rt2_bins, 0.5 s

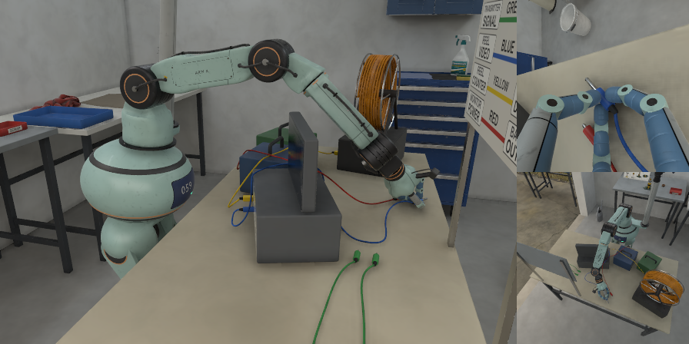R 746 96 18, 49 54 -69, -46 -52 -72, 9, tips 0 -11 145, 13 4 145, -12 4 145. Base. Camera 601 -1062 493, -25 91 -34, 96 27 0

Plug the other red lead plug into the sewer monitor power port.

0 128 128 127 128 128 128 238 128 127 128 137 130 131 119 130 132 128 128 128
